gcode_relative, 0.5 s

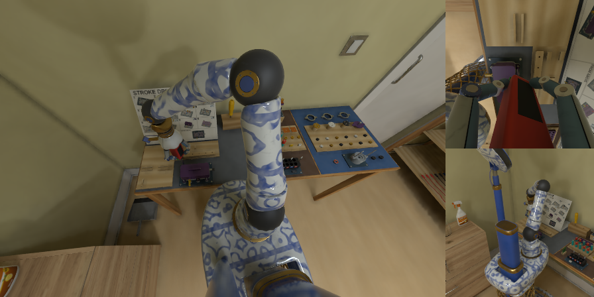R 393 242 146, 2 -3 -100, 78 -63 3, 41, tips 0 -27 145, 24 13 146, -27 14 146. Base. Head -14 57. Camera 7 133 720, 52 -13 -84, -25 -97 0

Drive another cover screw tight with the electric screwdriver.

G91 G1 X0.0 Y0.0 Z0.0 A0.0 B0.1 C0.1 S25.6
